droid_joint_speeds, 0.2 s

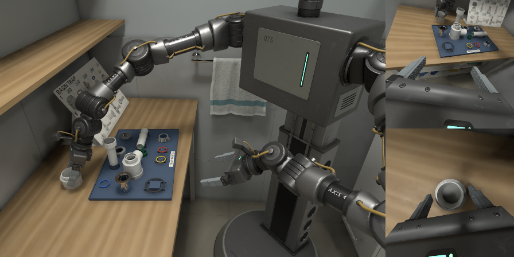R joints 81 27 -117 49 -40 -7 -46, 745 -386 47, 46 -12 -88, -26 -97 0, 87. L joints 61 38 -106 134 5 -45 -118, 398 6 159, 43 -75 -50, -87 -50 0, 110. Torso joints 812. Base. Camera 815 502 729, -48 -69 -54, -81 58 -2

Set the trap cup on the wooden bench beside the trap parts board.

[0.00, 0.00, 0.00, -0.01, 0.00, 0.01, 0.00, 0.57, 0.00, 0.00, 0.00, 0.00, 0.00, 0.00, 0.00, 0.00, 0.000, 0.000, 0.000, 0.00]
